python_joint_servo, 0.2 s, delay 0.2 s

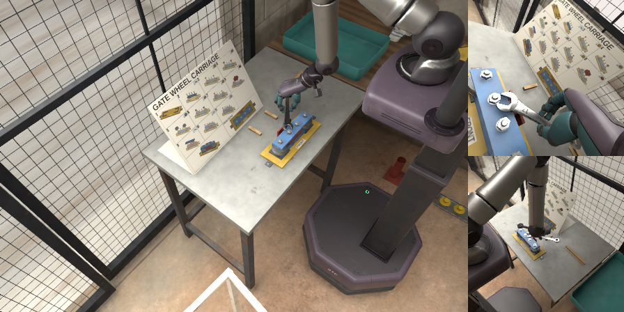R joints -8 68 -5 120 -28 -48 1, 426 91 881, 2 2 -100, 84 55 2, 13, tips 16 33 124, 24 60 126, 6 61 125, -10 44 56, -22 42 51. Torso joints 887. Base. Camera -75 898 1883, 42 -42 -81, -76 -65 -6
arm.servo_j([-0.140, 1.196, -0.087, 2.097, -0.485, -0.841, 0.010])
arm.gripper.move(0.013)
arm.move_thumb(0.016, 0.033, 0.124)
arm.move_index(0.024, 0.060, 0.126)
arm.move_middle(0.006, 0.061, 0.125)
arm.move_ring(-0.010, 0.044, 0.056)
arm.move_little(-0.022, 0.042, 0.051)
torso.move(0.887)
base.move(0.000, 0.000, 0.000)

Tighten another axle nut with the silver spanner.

arm.servo_j([-0.135, 1.137, -0.087, 2.126, -0.524, -0.813, 0.020])
arm.gripper.move(0.001)
arm.move_thumb(0.018, 0.050, 0.119)
arm.move_index(0.021, 0.047, 0.121)
arm.move_middle(0.006, 0.053, 0.122)
